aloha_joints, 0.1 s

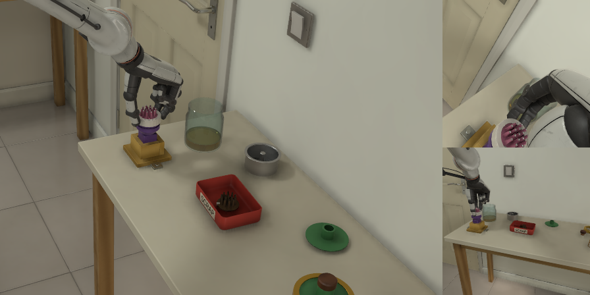R joints 3 13 114 19 22 -38, 658 19 920, 0 2 -100, 99 15 0, 54, tips 21 28 176, 34 103 178, 9 103 178, -14 60 80, -31 59 72. Torso joints 465. Camera -93 -1206 1751, 53 66 -54, 81 -58 9
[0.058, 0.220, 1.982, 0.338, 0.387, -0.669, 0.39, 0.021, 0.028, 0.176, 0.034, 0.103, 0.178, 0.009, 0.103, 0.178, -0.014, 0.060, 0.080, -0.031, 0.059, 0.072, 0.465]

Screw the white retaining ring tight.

[0.016, 0.205, 2.003, 0.006, 0.336, -0.197, 0.28, 0.023, 0.045, 0.173, 0.033, 0.093, 0.176, 0.008, 0.094, 0.175, -0.015, 0.062, 0.079, -0.031, 0.059, 0.072, 0.465]
